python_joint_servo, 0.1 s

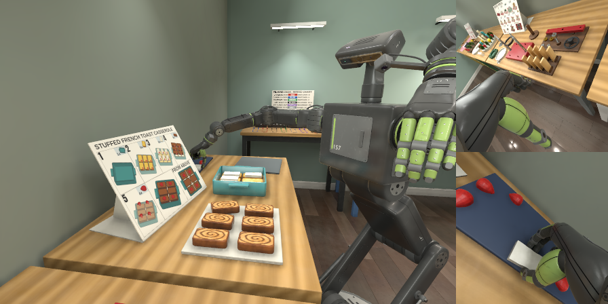R joints 93 81 -106 79 73 -44 32, 495 -590 885, 0 -1 -100, 91 -41 0, 36, tips 15 22 124, 24 74 125, 6 73 125, -10 41 63, -21 39 57. L joints 107 82 -62 128 83 -109 63, 351 369 1140, 1 0 -100, -91 -42 -1, 96, tips 15 12 123, 21 -106 124, 4 -106 125, -13 -107 122, -28 -104 102. Torso joints 387. Base. Camera 760 621 1247, -33 -92 -23, -94 34 0
right.servo_j([1.630, 1.415, -1.854, 1.387, 1.281, -0.772, 0.557])
right.gripper.move(0.036)
right.move_thumb(0.015, 0.022, 0.124)
right.move_index(0.024, 0.074, 0.125)
right.move_middle(0.006, 0.073, 0.125)
right.move_ring(-0.010, 0.041, 0.063)
right.move_little(-0.021, 0.039, 0.057)
left.servo_j([1.859, 1.436, -1.087, 2.230, 1.449, -1.900, 1.098])
left.gripper.move(0.096)
left.move_thumb(0.015, 0.012, 0.123)
left.move_index(0.021, -0.106, 0.124)
left.move_middle(0.004, -0.106, 0.125)
left.move_ring(-0.013, -0.107, 0.122)
left.move_little(-0.028, -0.104, 0.102)
torso.move(0.387)
base.move(0.000, 0.000, 0.000)

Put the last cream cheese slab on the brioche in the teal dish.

right.servo_j([1.649, 1.426, -1.836, 1.402, 1.292, -0.808, 0.534])
right.gripper.move(0.033)
right.move_thumb(0.015, 0.024, 0.124)
right.move_index(0.024, 0.072, 0.125)
right.move_middle(0.006, 0.071, 0.125)
right.move_little(-0.022, 0.039, 0.058)
